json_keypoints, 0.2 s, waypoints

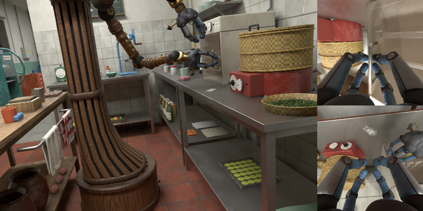R 600 -316 917, 49 1 -87, 67 64 38, 30, tips 0 -25 179, 25 0 179, 0 25 179, -25 0 178. L 746 -172 770, 84 -51 -18, 26 67 -70, 21, tips 0 21 179, 20 0 179, 0 -20 179, -19 0 179. Camera 137 -1750 877, 13 97 -22, 98 -15 -11
{"right": {"points": [541.3, -317.2, 1022.1, 583.3, -331.7, 907.9, 616.6, -299.8, 927.0], "thumb": [0.0, -24.7, 178.7], "index": [24.7, -0.4, 178.9], "middle": [0.0, 24.9, 178.7], "ring": [-25.0, 0.0, 178.5]}, "left": {"points": [644.9, -111.4, 790.8, 751.5, -158.3, 755.4, 740.9, -185.9, 784.0], "thumb": [0.0, 20.9, 178.7], "index": [19.9, 0.0, 178.7], "middle": [-0.2, -19.8, 178.8], "ring": [-19.1, 0.1, 178.7]}}

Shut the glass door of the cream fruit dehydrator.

{"right": {"points": [541.2, -317.0, 1022.3, 583.3, -331.5, 908.1, 616.4, -299.7, 927.1], "thumb": [0.0, -24.3, 178.7], "index": [24.2, -0.8, 178.9], "middle": [0.4, 24.8, 178.4], "ring": [-25.7, 0.3, 178.8]}, "left": {"points": [642.2, -109.1, 791.2, 751.3, -149.5, 748.8, 735.5, -190.5, 791.3], "thumb": [0.0, 30.6, 178.7], "index": [30.9, 0.0, 178.8], "middle": [-0.2, -30.9, 178.9], "ring": [-38.9, 1.1, 179.1]}}
